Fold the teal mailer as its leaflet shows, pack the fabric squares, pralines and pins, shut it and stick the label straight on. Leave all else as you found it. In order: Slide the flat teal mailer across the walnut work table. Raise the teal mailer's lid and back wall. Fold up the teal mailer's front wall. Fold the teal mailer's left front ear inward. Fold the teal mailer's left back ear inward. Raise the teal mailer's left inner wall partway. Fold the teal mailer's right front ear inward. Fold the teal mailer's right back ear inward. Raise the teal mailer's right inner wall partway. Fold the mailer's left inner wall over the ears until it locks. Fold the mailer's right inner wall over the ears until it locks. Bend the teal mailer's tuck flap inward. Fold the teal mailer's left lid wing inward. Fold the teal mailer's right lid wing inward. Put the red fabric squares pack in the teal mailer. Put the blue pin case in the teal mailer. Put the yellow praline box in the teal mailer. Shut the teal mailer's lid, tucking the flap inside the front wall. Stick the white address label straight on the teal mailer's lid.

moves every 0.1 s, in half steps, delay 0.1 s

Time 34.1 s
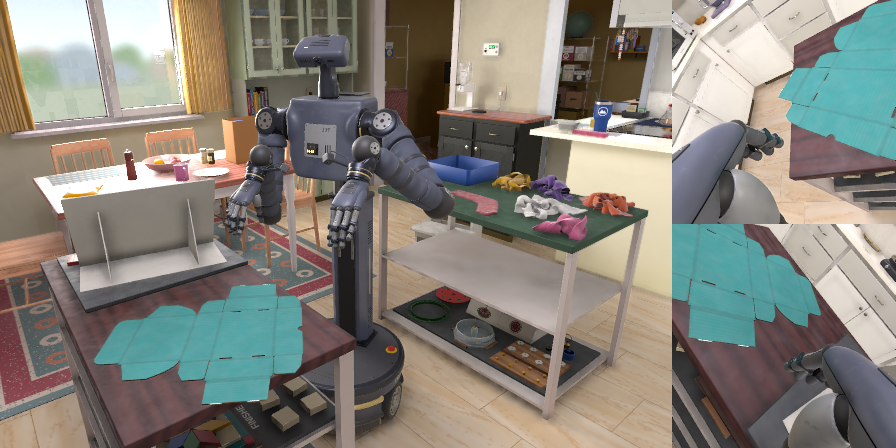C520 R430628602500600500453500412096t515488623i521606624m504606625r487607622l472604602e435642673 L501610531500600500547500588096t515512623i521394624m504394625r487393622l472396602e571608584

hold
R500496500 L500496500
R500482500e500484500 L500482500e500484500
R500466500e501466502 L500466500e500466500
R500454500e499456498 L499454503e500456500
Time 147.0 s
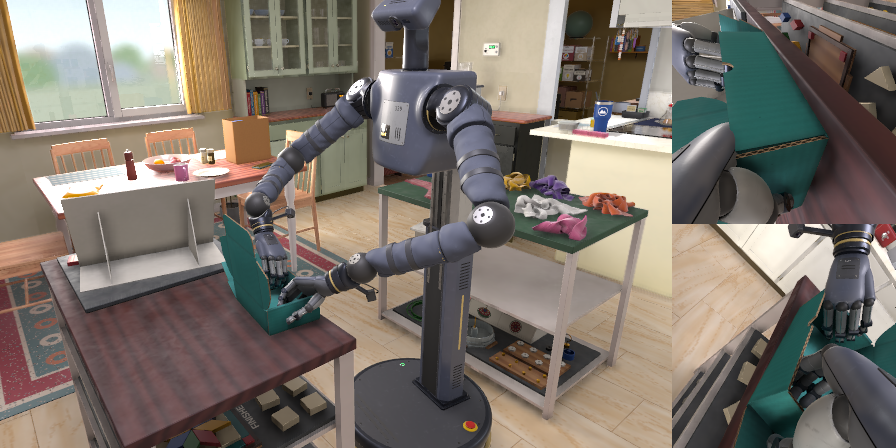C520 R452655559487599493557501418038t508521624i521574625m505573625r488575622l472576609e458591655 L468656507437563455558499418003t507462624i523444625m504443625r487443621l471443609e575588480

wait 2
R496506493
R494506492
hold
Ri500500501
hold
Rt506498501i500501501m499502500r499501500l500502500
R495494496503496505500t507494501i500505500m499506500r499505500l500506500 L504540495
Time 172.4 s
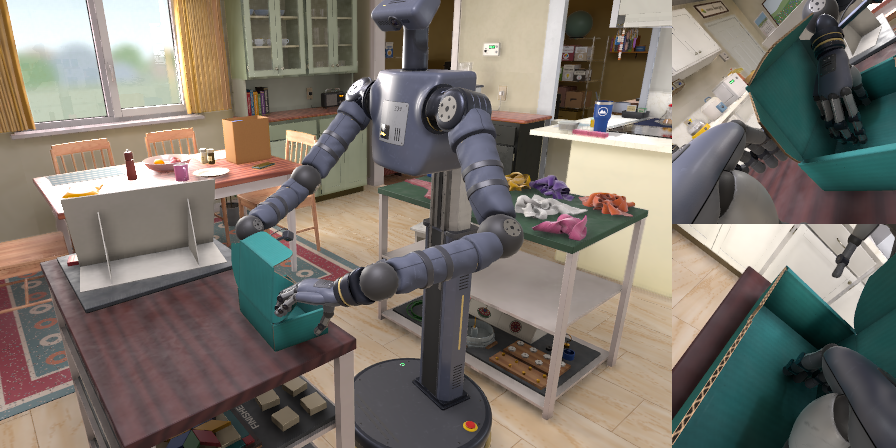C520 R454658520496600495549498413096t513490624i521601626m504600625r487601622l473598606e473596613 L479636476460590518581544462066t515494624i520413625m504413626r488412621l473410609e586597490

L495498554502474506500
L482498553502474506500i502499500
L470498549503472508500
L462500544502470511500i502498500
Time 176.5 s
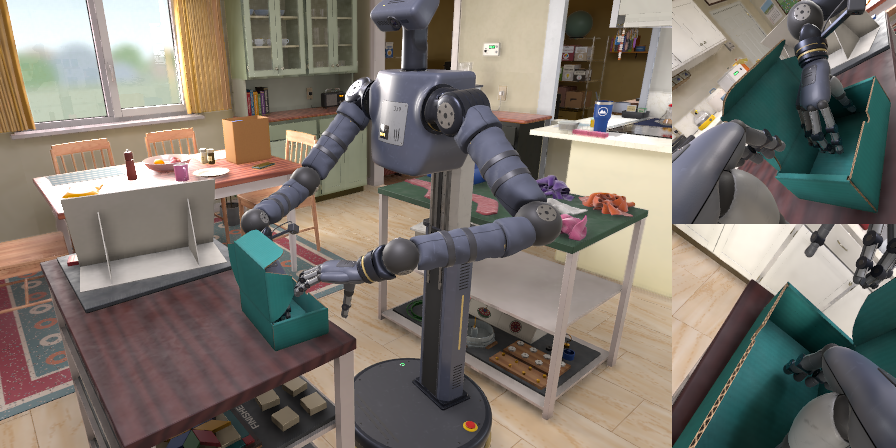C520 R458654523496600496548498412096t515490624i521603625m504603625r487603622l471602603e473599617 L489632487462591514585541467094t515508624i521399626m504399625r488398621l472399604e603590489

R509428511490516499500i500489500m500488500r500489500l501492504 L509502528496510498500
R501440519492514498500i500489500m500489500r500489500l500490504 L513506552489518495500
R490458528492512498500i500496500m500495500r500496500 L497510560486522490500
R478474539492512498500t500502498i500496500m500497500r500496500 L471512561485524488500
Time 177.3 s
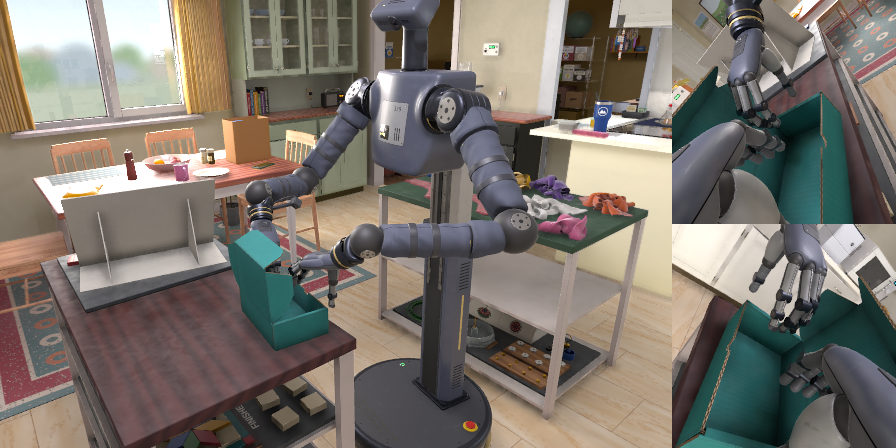C520 R452636536496598481528483406066t515505625i521585626m504586625r487588622l472590609e471604640 L481636507477597508575523438094t515508624i521399626m504399625r488398621l473399604e587594487

R445506580485516496500t500495499i500504500m500503500 L465542531488526489500
R444508567485516496500t500497499m500502500 L474560515488528489500
R439510546487514494500i500503500 L482578502488530489500
R437510525491512494500 L487584494489528491500
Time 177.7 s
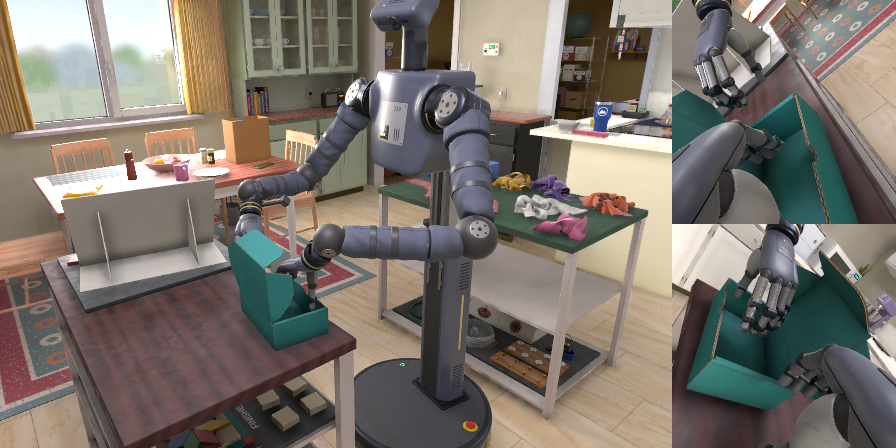C520 R440637553497595470517471406064t515508625i521586626m504587625r487588622l472590609e474605657 L473646514488599501561509422094t515508624i521399626m504399625r488398621l473399604e569598489

R433506504491510494500 L491562494494518494500
R431502486491508494500 L495534496
R444498475494506494500 L497522495
R460494469495506496500 L499526496
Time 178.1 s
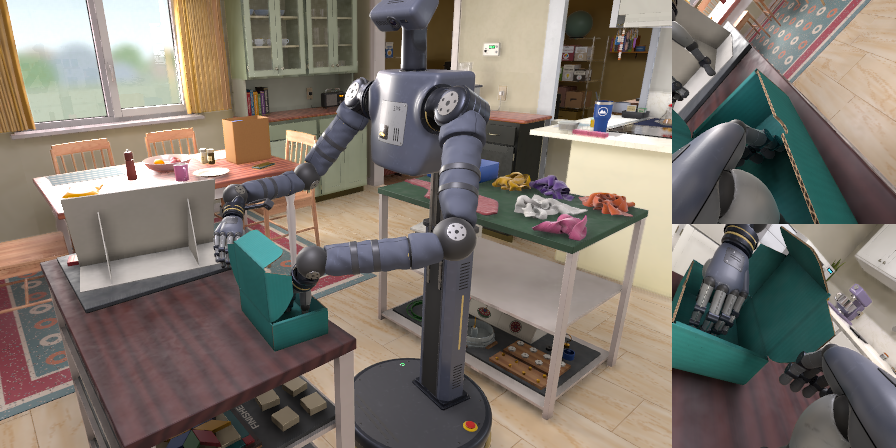C520 R425639554499593463508463407066t515506624i521587626m504587625r487588622l472590609e471604654 L470658513492600498550502413094t515509624i521399626m504399625r488398621l472399604e561600493

R475492466498504497500 L499528496m500499501
R487488466498500497500 Lt500497501m500498501
R499486467
R509486470499500498500 Lt500496501m499497501
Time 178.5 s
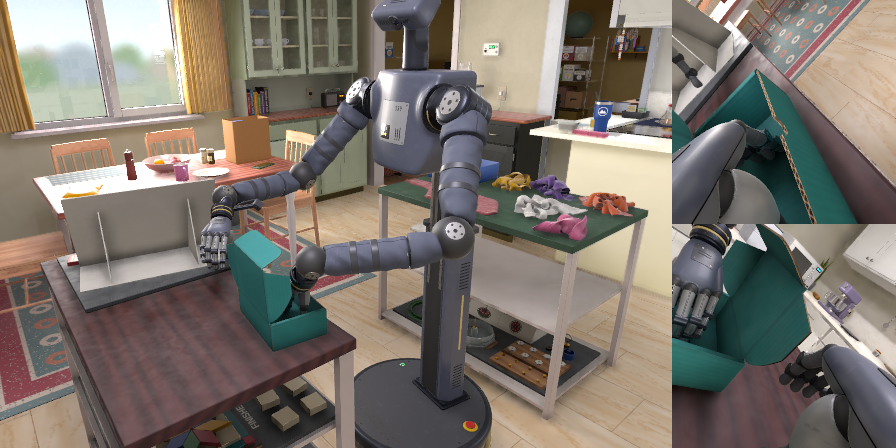C520 R420636548501592460504460408066t515506624i521587626m504587625r487588622l472590609e468602646 L469658513491600497550502413095t515510624i521399626m504400624r488398621l473399604e559600493

R508490483499500498500 Lt500496501i501499499
R502498492 Lt500495501m499496501
hold
Lm500496502
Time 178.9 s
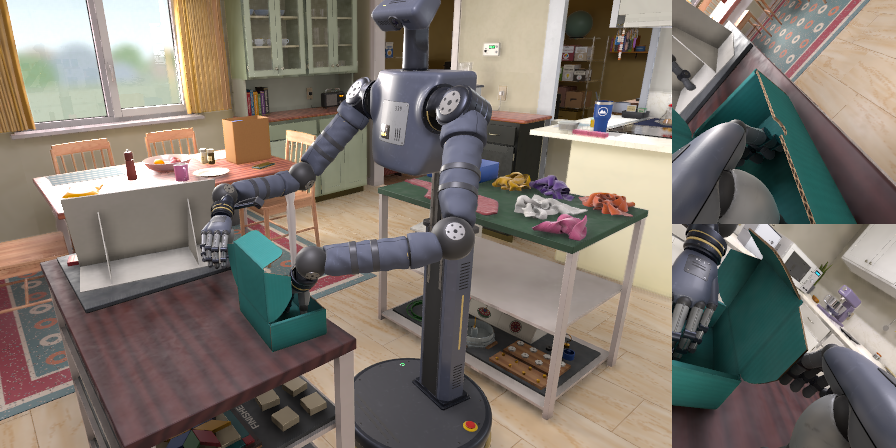C520 R422634544502591459504459409066t515506624i521587626m504587625r487588622l472590609e468602644 L469658513491600497550502413095t515510624i521399625m504400625r488398621l473399604e559600493

Lt500494502
Lm499495502
R493504497 L505528497t500493502i499500501
R492506496
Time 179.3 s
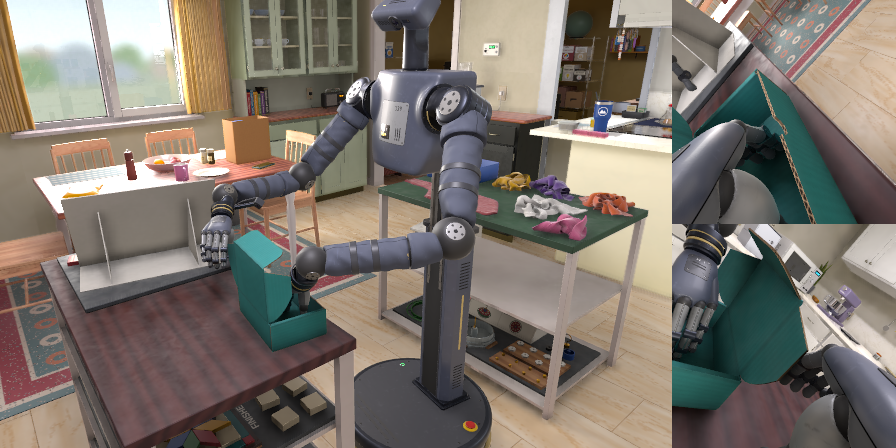C520 R422634544502591459504459409066t515506624i521587626m504587625r487588622l472590609e468602644 L469658513491600498550502413095t515509624i522398625m504400625r488398621l473399604e560600493

hold
R495504496 Lt501497501m500496500
Lt501494502i500503501m500499500
Lt501490502i500505501m500501500
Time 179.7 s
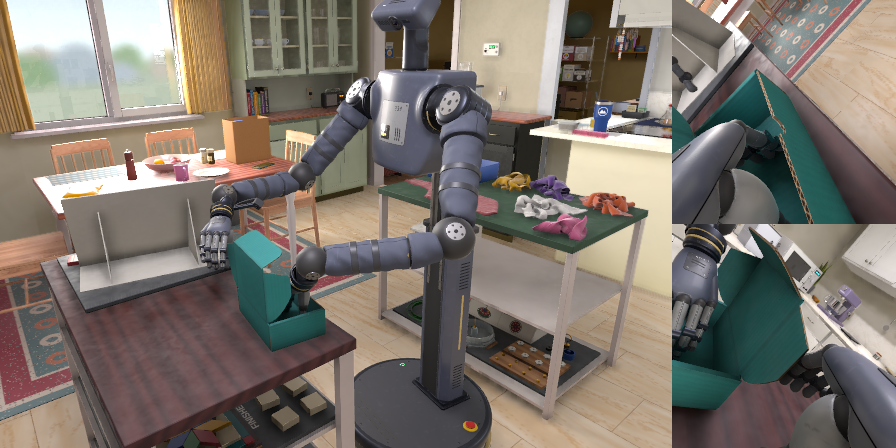C520 R421634544502591459504459409066t515506624i521587626m504587625r487588622l472590609e468601644 L469658513491600497550502413094t514507624i521398626m504398626r488398621l473399604e560600493

Lt501488502i500506501m500502500
Re484488513
Re472476523 Lt501489502
Re469470526 Lt501492502i500502501
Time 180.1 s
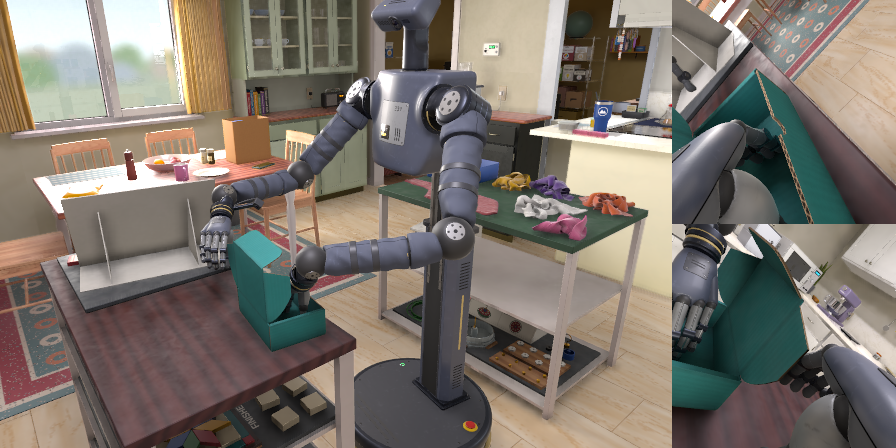C520 R421634544501591459504459409066t515506624i521587626m504587625r487588622l472590609e467600645 L469658513491600497550502414093t514508624i521400626m504399625r488398621l473399604e560600493

R495502496e471468522 Lt501494502i500501501
Re472468519 Lt501495501
Re472468516 Lt501496501i501500500m500501501
Re474468515 Lt501494502i500501500
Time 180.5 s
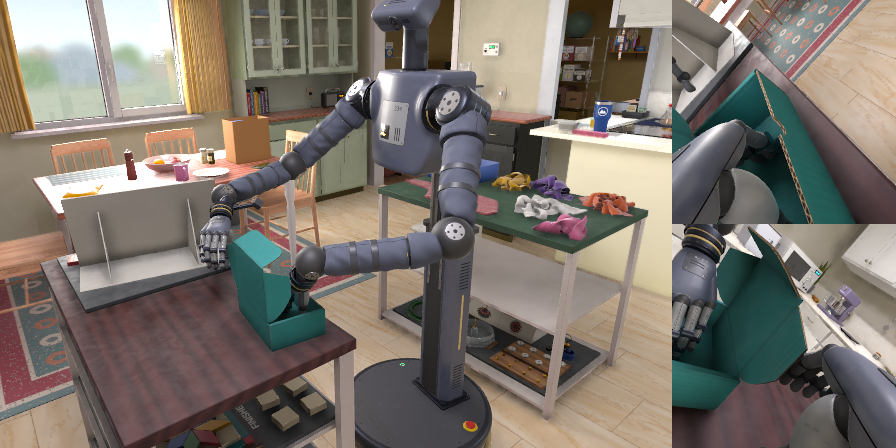C520 R421634544502591459504459409066t515506624i521587626m504587625r487588622l472590609e460594650 L469658513491600497550502413093t514508624i520401626m504399625r488398621l473399604e560600493

R507504507500502500500e485476527 Lt501493502
R526504521497506499500e500492546 Lm500501501
R539504527497508499500
R546506522497510499500
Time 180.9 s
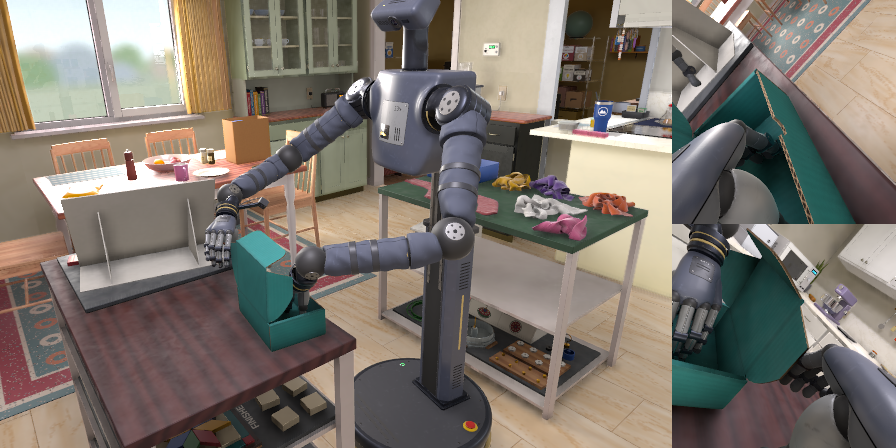C520 R425634547500591458501458409066t515506624i521587626m504587625r487588622l472590609e457589656 L469658513491600497550502413093t513509624i520403627m504399625r488398621l473399604e560600493

R548506514497514499500
R551506504497518499500
R552502492497518499500i501500500 Lt503493502
R550498481496520501500
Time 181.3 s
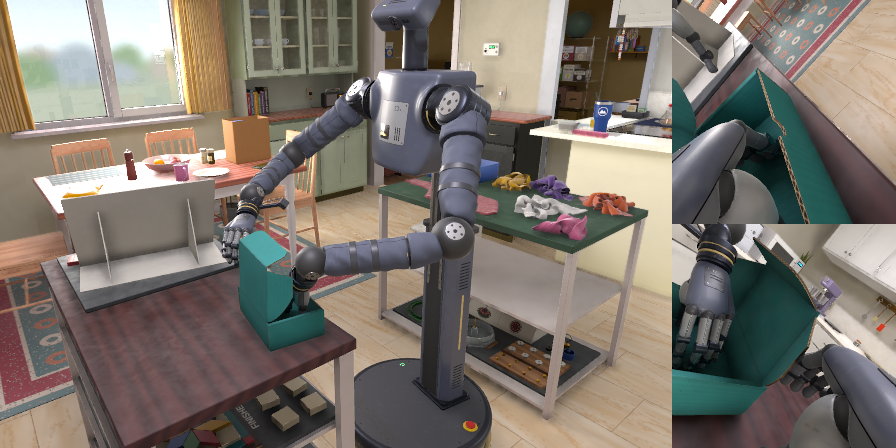C520 R436635550495590457491456411066t515506624i520587626m504587625r487588622l472590609e459588667 L469658513491600498550502413093t511509624i520403627m504399625r488398621l473399604e560600493

R543496471494522502500
R537496461494524502500i502501499
R529498454494528502500
R520500448492530503500i502503499
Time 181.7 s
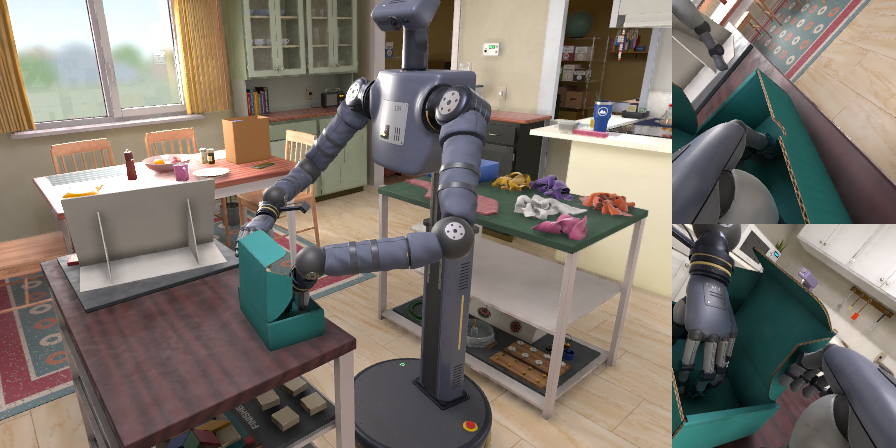C520 R445633544487588454476452416065t515506624i521585625m504587625r487588622l472590609e472602665 L469658513491600498550502413093t512509624i520403627m504399625r488398621l473399604e560600493

R512502446492532503500i502504500
R504504449493534504500i501504500
R499508452493536504500i501504500
R493510454493536504500i500504500
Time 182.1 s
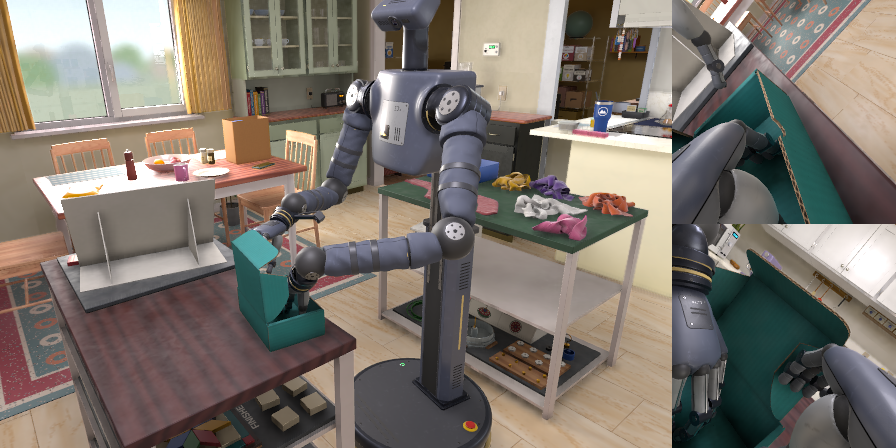C520 R448633534473584453458446427066t515506624i522587625m504587625r487588622l472590609e494617650 L469658513491600497550502413093t512509624i520403627m503400625r488398621l473399604e560600493

R491510458495530503500i500503501e589512417
R492510474499518503500e545502453
Re515500483
hold
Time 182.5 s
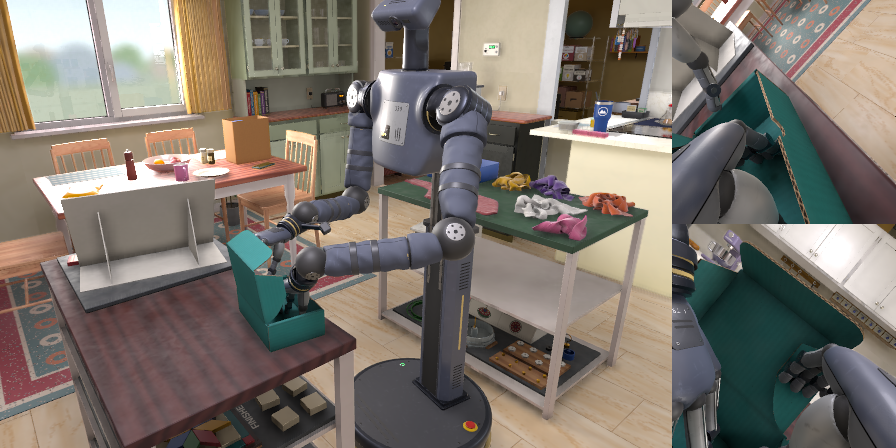C520 R447633527462581456447442438067t515506624i522589626m504587625r487588622l472590609e512620635 L469658513491600497550502414093t512509624i520403627m503399625r488398621l473399604e559600493

R499506506503498498500i499500500
R507502529507488496500e456500553
R513498552511480491500e431494587
R509500564514478488500i499500499e423484593
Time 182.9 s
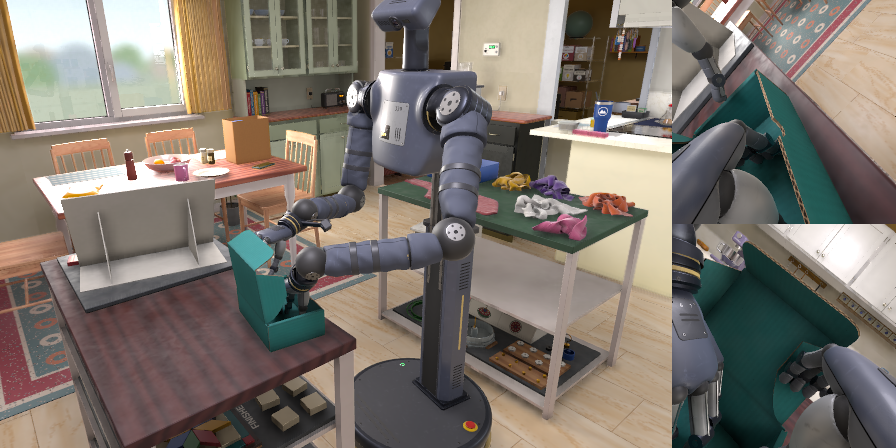C520 R448633532466584456450445433067t515506624i521589626m504587625r487588622l472590609e509621639 L469658513491600497550502414093t512509624i520403627m503399625r488398621l473399604e560600493

R503500563515476490500
R493502562515476490500i500499500
R486502555515480490500
R488502532510488493500
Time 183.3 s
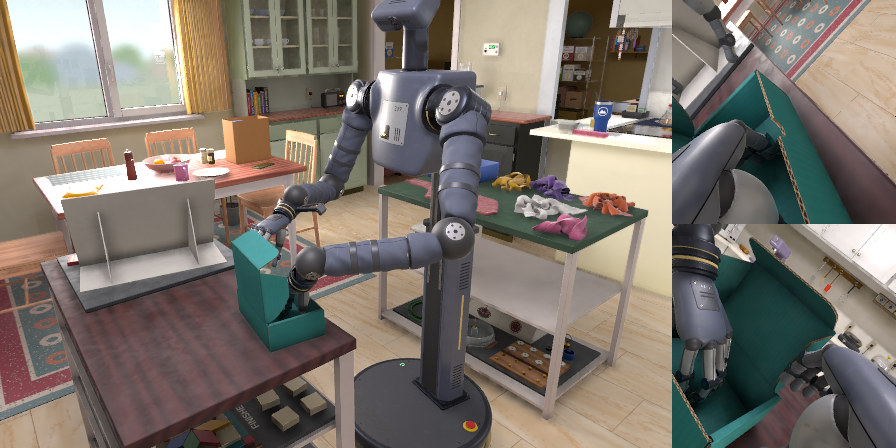C520 R449633547479590461459456420067t515506624i521588625m504587625r487588622l472590609e492615658 L469658513491600497550502414093t512509624i520403627m503400625r488398621l473399604e560600493

hold
hold
hold
hold
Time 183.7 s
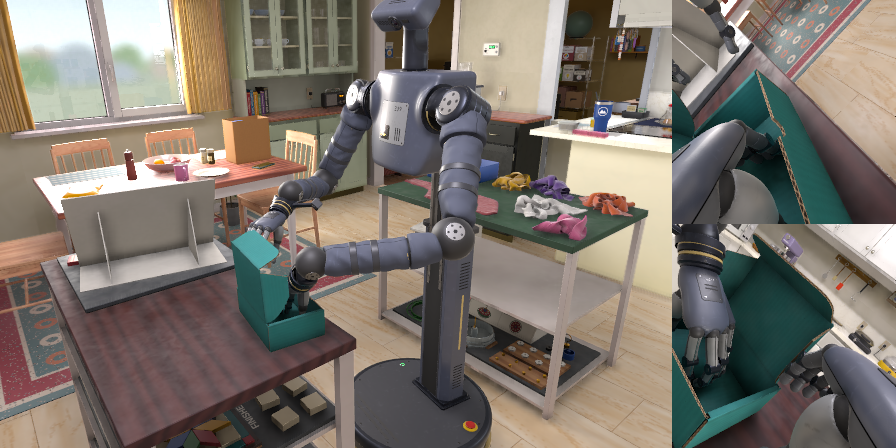C520 R449633549483591463461459417066t515506624i521588626m504587625r487588622l472590609e486612663 L469658513491600497550502413093t512509624i520403627m503400625r488398621l473399604e560600493

R481484518503504501500t500494500i500505500m500506500r500506500l500505499 L512494499t503493502i501497499
R463462542506508498500t500486500i500514500m500514500r500514500l500511495 L520462501499500498500t503496501m501499500r500499500
R454444560508510497500t500484499i500514500m500517500r500517500l500513494 L522434504496500508500t502502500i501494499m501497500r500498500l500499499
R452438568509512499500t500488499i500509499l500509496 L529424507493502514500t501506499i500492498
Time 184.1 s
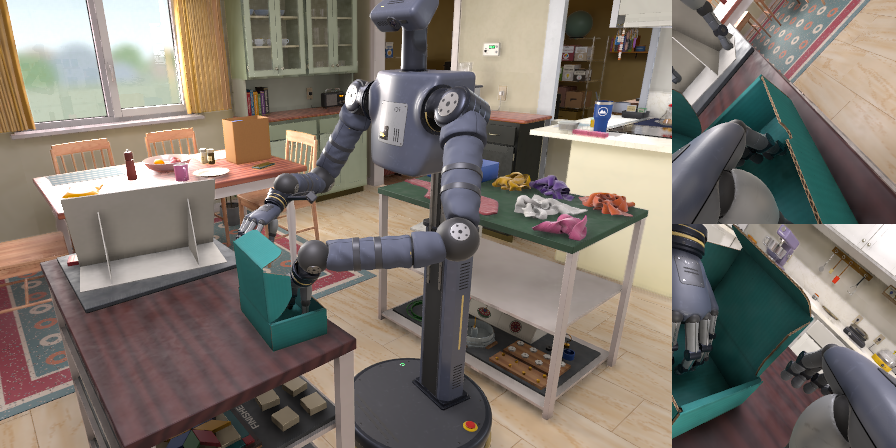C520 R443628555482593467457462418085t515497625i521598626m504596626r487597622l472597606e484610666 L471653513491600496550501413087t515504625i521404627m504400625r488398621l473399604e562599491

R451436571509512499500i500505499m500506500l500505498 L537428509494504516500t500505499m500497500
R449436571511512498500 L543436507497504514500t500503499i500497499r500499500l500501501
R446438570511512498500 L552450509504502509500
R447438569511512498500 L556464515509504506500l500501501
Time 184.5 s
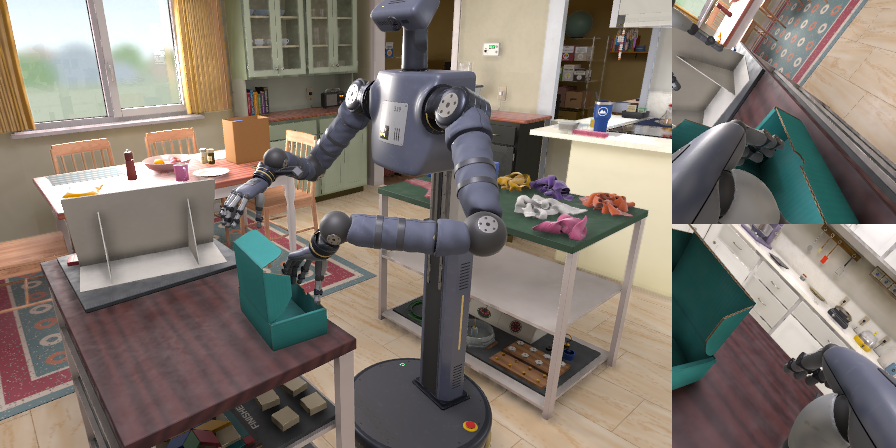C520 R432614571480595475449468420096t515489623i521604625m504605626r487605622l472604602e476602675 L480638515480598493547504412096t515509624i521396625m504396625r488396621l472398603e574594486

R449438571511512498500 L536482539508508504500l499499499
R450436569509514499500 L508494562503514501500
R449436571509514499500 L494502574500516500500
R446438570509512499500 L490502574500514500500
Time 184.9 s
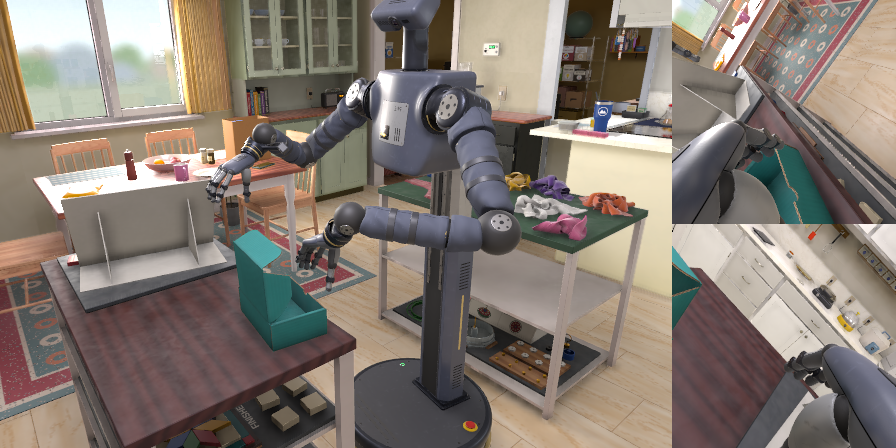C520 R421600587479596484441474423096t515489623i521605624m504605626r487605622l472604602e469592683 L485634525477597499540508409096t515510623i521396625m504396625r488396621l472400605e581593485

R446440570511512498500 L491500573500514500500
R446442570511512498500 L495500568500514500500
R441450573511514498500 L499500542500510500500
R437460576509514496500
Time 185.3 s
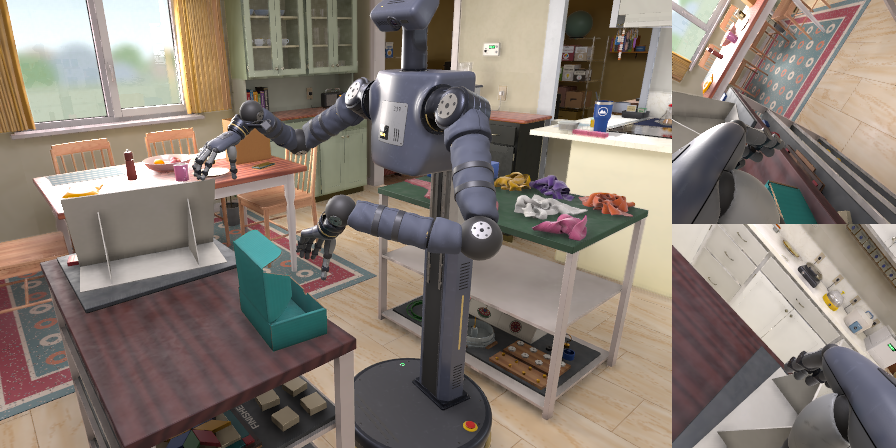C520 R408587603480598493434481427096t515489623i521605624m504605626r487606622l472604602e464581689 L484634540477597501531508405096t515510623i521396625m504396625r488396621l472400605e573598489

R433470576509514496500 L498500501
R427476575511514495500
R424484573511512495500
R421492572511512495500
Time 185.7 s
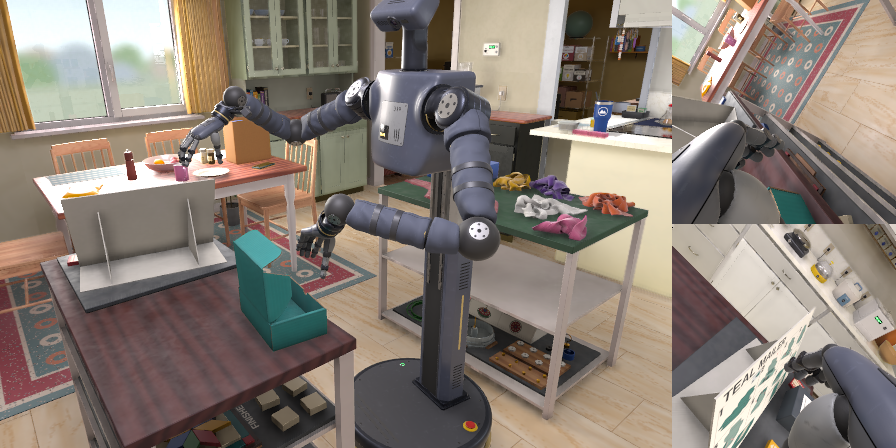C520 R393580620483599503426489434096t515489623i521605624m504605626r487606622l472604602e461572692 L484634541477597501530508405096t515510623i521396625m504396625r488396621l472400605e572598490

R420496571511514495500
R425494565509512496500
R455496540506508498500
hold
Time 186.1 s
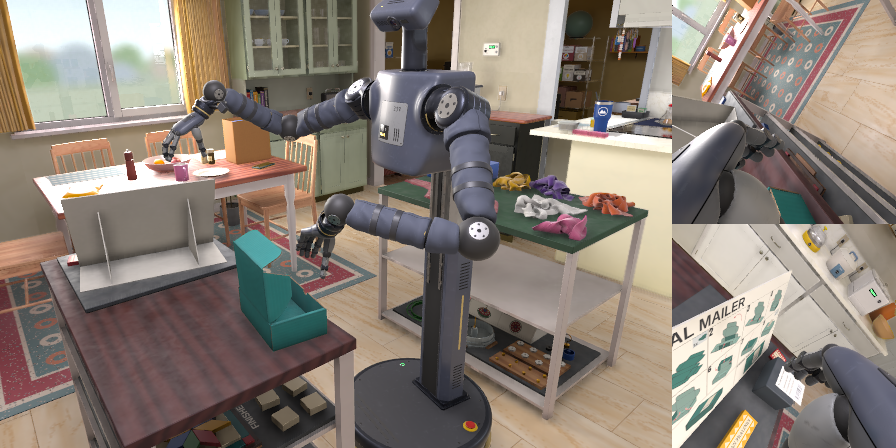C520 R376579635488599511420497440096t515489623i521605624m504605626r487606622l472604602e457568689 L483634541477597501530508405096t515510623i521396625m504396625r488396621l472400605e572598490

hold
R502500499501500502500
R500500500
R500500500 B500500503
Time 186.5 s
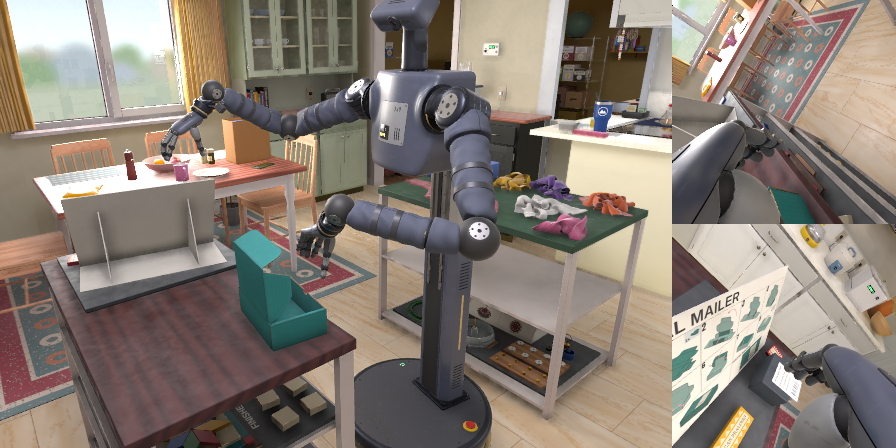C520 R376579636488598512420497440096t515489623i521605624m504605626r487606622l472604602e457567689 L484634541477597501530508405096t515510623i521396625m504396625r488396621l472400605e572598490

B500500508
B500500514
B500500520
B500500525
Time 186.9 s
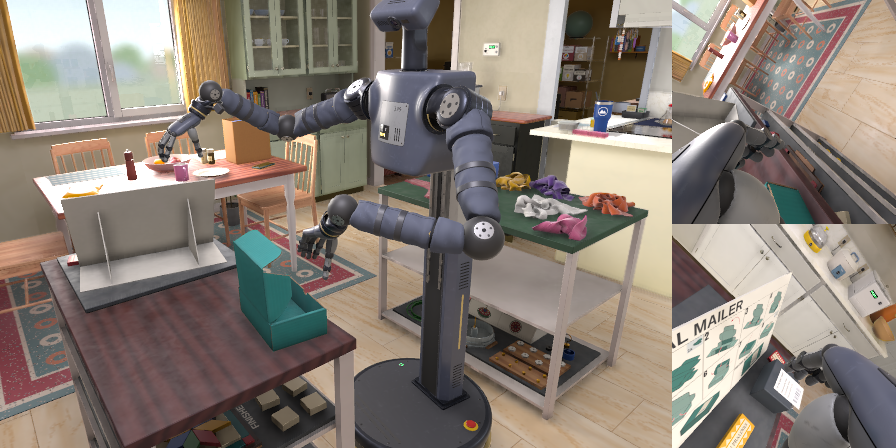C520 R375579630487599512421497438096t515489623i521605624m504605626r487606622l472604602e455567686 L485634538477597500533508406096t515510623i521396625m504396625r488396621l472400605e575598490

R501500497 L502500499 B500500530
R501500497 B500500535
B500500541
B500500545
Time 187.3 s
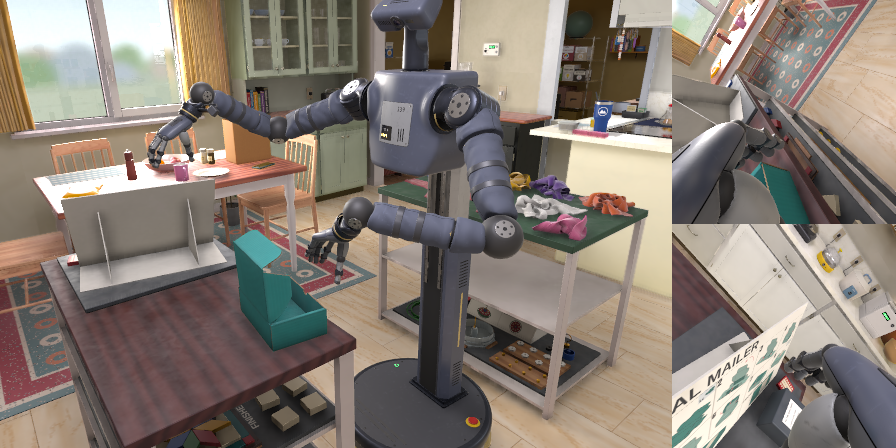C520 R373579611486599510428497431096t515489623i521605624m504605626r487606622l472604602e448567676 L492634531477597498542508410096t515510623i521396625m504396625r488396621l472400605e585598491

B500500550
R501500497 L502500499 B500500554
B500500559
L502500499 B499500562
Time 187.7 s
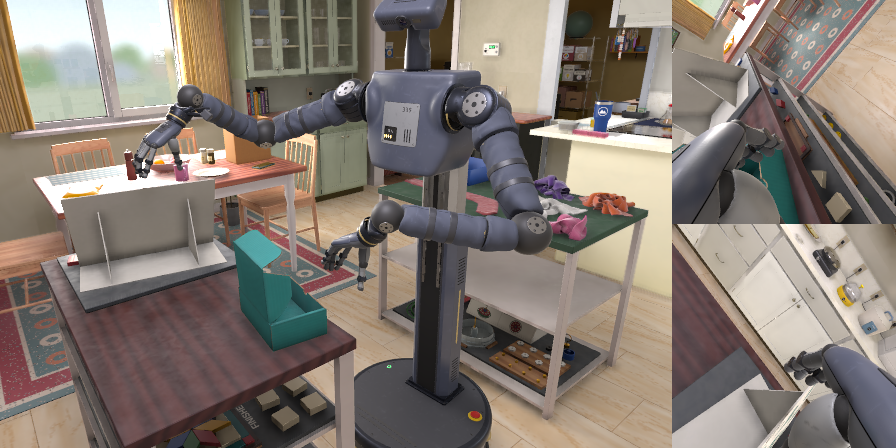C520 R375579581485599508440497420096t515489623i521605624m504605626r487606622l472604602e438567657 L505634520477597494556508417096t515510623i521396625m504396625r488396621l472400604e602598496

R502498499 B499500566
B500500569
B500500573
B500500575
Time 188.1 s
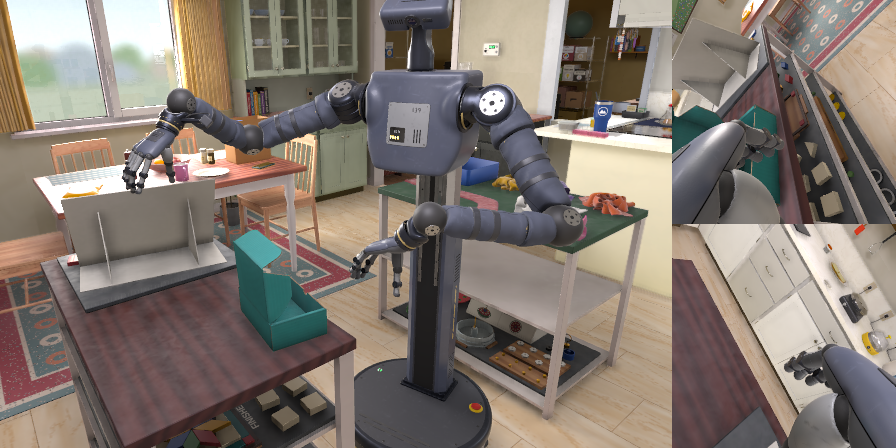C520 R384579542483598505458497410096t515489623i521605624m504605626r487606622l472604602e430567631 L524634510479597490572508431096t515510623i521396625m504396625r488396621l472400604e624598506

B500500578
B500500579
R502500499500498500500 Ll500498499 B500500581
B500500583
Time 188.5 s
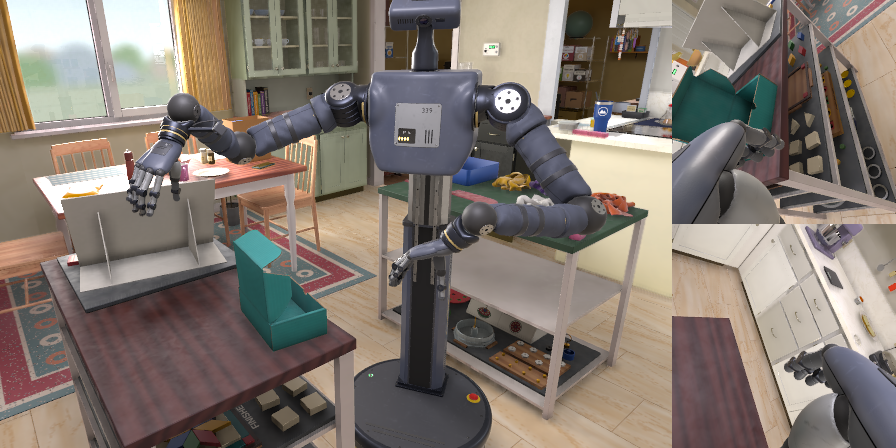C520 R404579501483598501481497402096t515489623i521605624m504605626r487606622l472604602e428567599 L548634503482597485586508450096t515510623i521396625m504396625r488396621l472399604e646598522

B499500584
B499500585
L501500502500498500500 B500500585
B500500585
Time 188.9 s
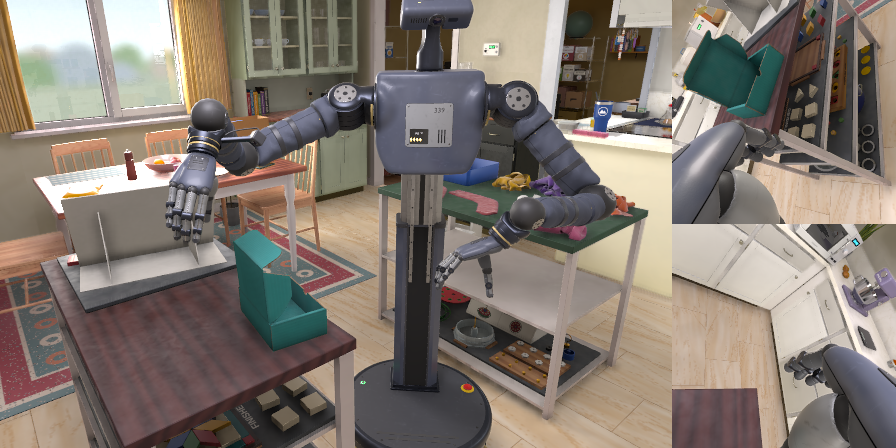C520 R437579463483599496507497400096t515489623i521605624m504605626r487606622l472604602e434567564 L575634503486597481596508474096t515510623i521396625m504396625r488396621l472398603e664598546

B500500584
B500500584
B500500582
B499500580
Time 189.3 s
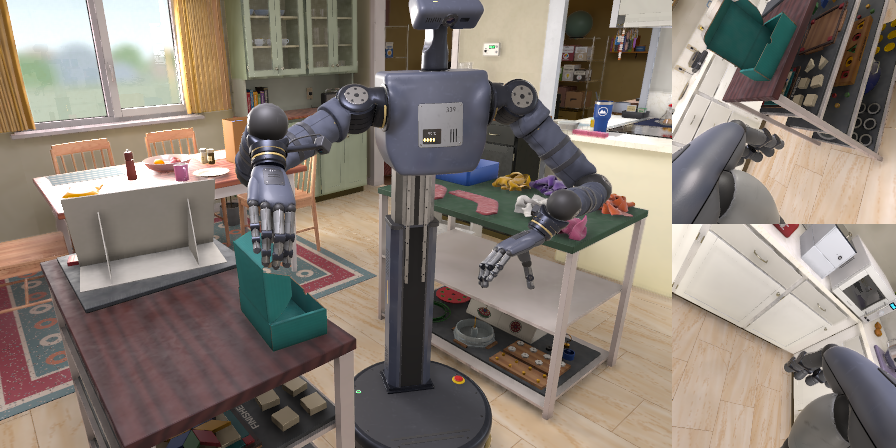C520 R477579435485599492533497405096t515489623i521605624m504605626r487606622l472604602e450567532 L601634509492597478600508500096t515510623i521396625m504396625r488396621l472398603e676598574

R499498503 B499500578
B500500577
B500500574
B500500570
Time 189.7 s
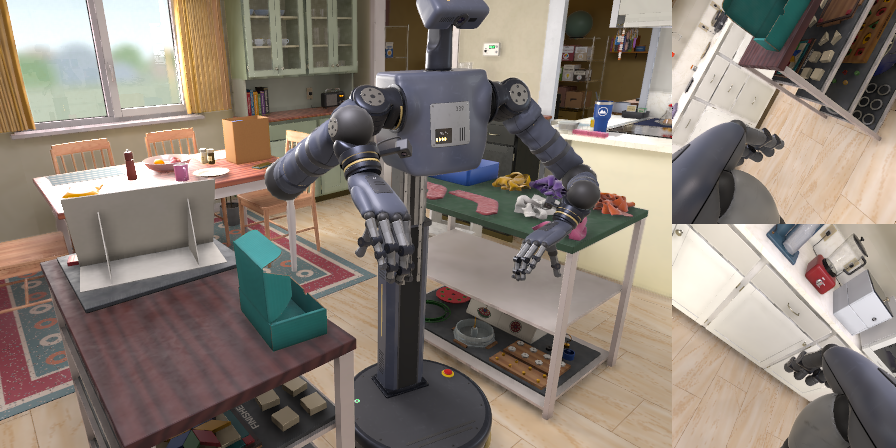C520 R520579420487599489554497416096t515489623i521605624m504605626r487606622l472604602e470567507 L623634520497597477597508524096t515510623i521396625m504396625r488396621l472398603e680598602

B500500566
B500500563
B500500560
R498500501 B500500556
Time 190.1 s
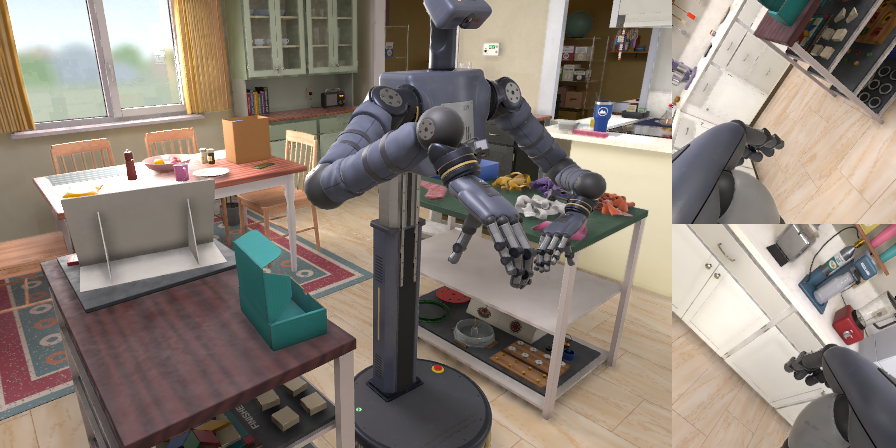C520 R559579415490599486570497429096t515489623i521605624m504605626r487606622l472604602e493567489 L639634534502597477590508543096t515510623i521396625m504396625r488396621l472398603e678598626

B500500551
R497500499 L499500498 B500500546
B500500541
R497500499500502500500 L499498498500502500500 B500500536
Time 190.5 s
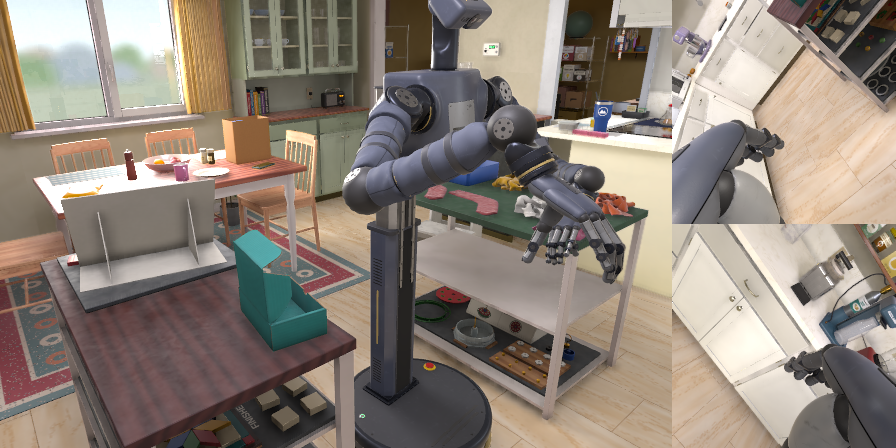C520 R588579416492599485580497440096t515489623i521605624m504605626r487606622l472604602e512567479 L649634546505597477582508556096t515510623i521396625m504396625r488396621l472398603e673598644

B500500531
L500500500 B500500526
R498498501 B500501520
B500501515
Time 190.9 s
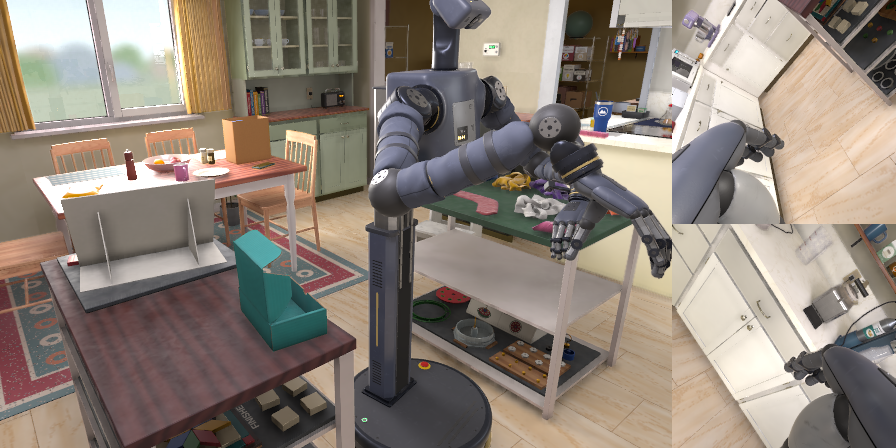C520 R605579419493598484585497447096t515489623i521605624m504605626r487606622l472604602e525567475 L654634554507597478577508563096t515510623i521396625m504396625r488396621l472398603e669598654

R497500499 L497500499 B499501509
R497500499 B499501504
B496501501
B490501500
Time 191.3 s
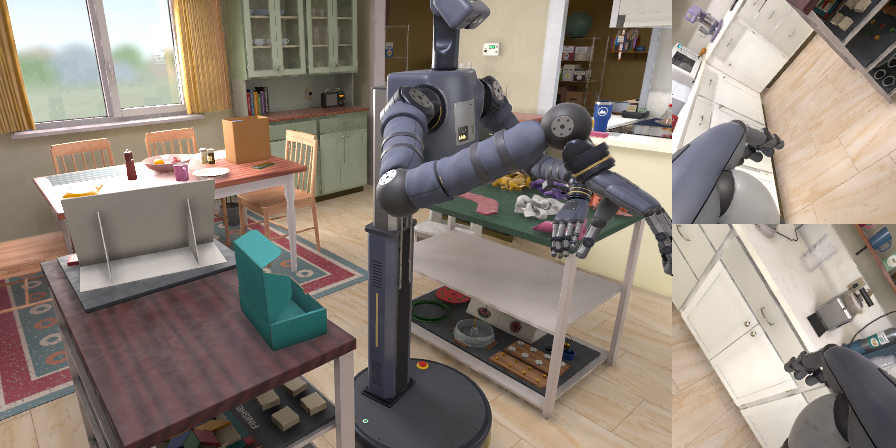C520 R608579420493598484586497449096t515489623i521605624m504605626r487606622l472604602e528567474 L654634556508597478576508565096t515510623i521396625m504396625r488396621l472398603e667598658

B482501501
B474500502
B466500504
B459500504
